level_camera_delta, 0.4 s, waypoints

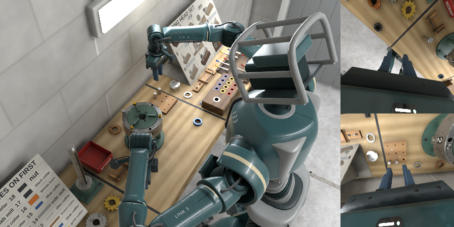R -57 1041 1114, 2 100 -2, -41 0 -91, 28. L -87 1020 589, 0 100 0, 0 0 100, 30. Base. Camera 1219, 0 76 65, 100 0 0

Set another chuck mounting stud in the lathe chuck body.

R485568515500412502500 L500500500500500500500 B499500500
